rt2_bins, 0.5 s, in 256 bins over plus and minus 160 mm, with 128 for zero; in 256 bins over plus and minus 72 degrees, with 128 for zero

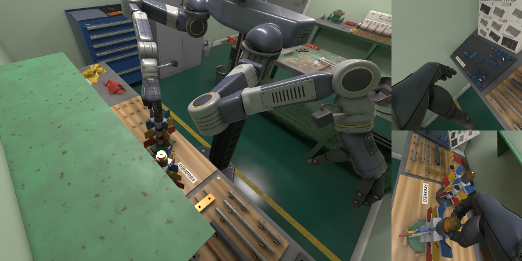R 401 38 264, 1 0 -100, 31 95 0, 24, tips 14 26 124, 24 65 125, 7 66 126, -10 42 56, -22 42 51. L 179 620 422, 0 0 -100, 2 -100 0, 96, tips 15 12 123, 21 -106 124, 4 -106 125, -13 -107 122, -28 -104 102. Base. Camera 584 617 791, -38 -56 -74, -86 50 7

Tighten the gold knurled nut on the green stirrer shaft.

0 128 128 128 128 128 63 230 128 128 128 128 128 128 128 128 128 128 128 128 128 128 128 128 128 128 128 128 128 0 128 128 128 128 128 128 128 128 128 128 128 128 128 128 128 128 128 128
